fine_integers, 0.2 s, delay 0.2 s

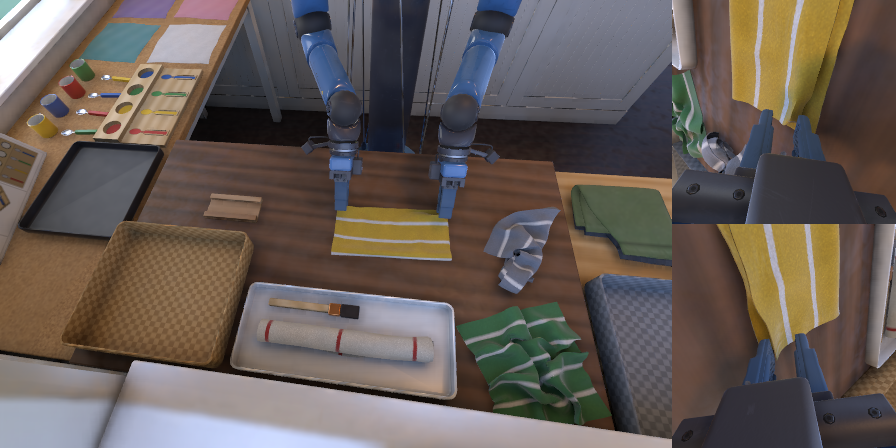R 482 -107 852, 62 1 -79, 79 0 62, 24. L 481 141 852, 61 1 -79, -79 0 -61, 24. Base. Camera 916 -19 1540, -47 -12 -87, -13 99 -6
48192,-10660,85153,18418,18427,6439,2393,48133,14095,85237,-18403,18329,-6207,2415,0,0,0

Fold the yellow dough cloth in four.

46406,-10674,85973,18405,18424,6434,2394,46326,14138,86070,-18418,18327,-6218,2416,-16,10,4
